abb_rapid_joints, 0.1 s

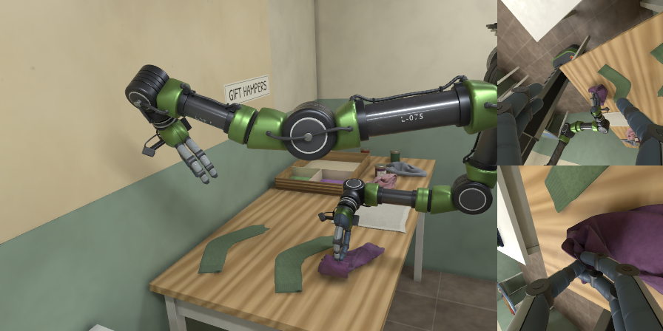R joints -3 5 87 77 -87 92, 497 -4 861, 0 61 -80, 0 -80 -61, 0, tips 0 -2 145, 12 9 147, -12 2 145. L joints 16 75 39 38 -109 150, 716 330 1217, -42 -21 -88, 76 -62 -21, 100, tips 0 59 145, 12 -58 147, -12 -58 147. Torso joints 653. Base. Camera 163 1040 1500, 49 -82 -29, -87 -49 -8
T_ROB_R: MoveAbsJ [-3.5,5.2,86.6,77.1,-86.9,92.5], vmax, fine, tool0;
T_ROB_R: g_MoveTo 0.0;
T_ROB_R: Set_thumb [0.0,-1.5,145.2];
T_ROB_R: Set_index [11.5,9.0,147.1];
T_ROB_R: Set_middle [-11.5,1.7,145.4];
T_ROB_L: MoveAbsJ [16.5,74.5,38.8,37.9,-108.6,149.9], vmax, fine, tool0;
T_ROB_L: g_MoveTo 99.6;
T_ROB_L: Set_thumb [0.0,58.8,145.4];
T_ROB_L: Set_index [11.5,-57.8,146.7];
T_ROB_L: Set_middle [-11.5,-58.1,146.8];
Set_torso [652.6];
Set_base [0.0,0.0,0.0];

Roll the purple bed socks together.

T_ROB_R: MoveAbsJ [-0.1,5.0,82.4,81.9,-88.2,87.7], vmax, fine, tool0;
T_ROB_R: Set_thumb [0.0,22.0,130.2];
T_ROB_R: Set_index [11.5,-12.3,136.9];
T_ROB_R: Set_middle [-11.5,-14.3,136.8];
T_ROB_L: g_MoveTo 100.2;
T_ROB_L: Set_thumb [0.0,59.2,145.2];
T_ROB_L: Set_index [11.5,-57.6,146.6];
T_ROB_L: Set_middle [-11.5,-58.5,146.8];
Set_base [0.0,0.1,0.0];
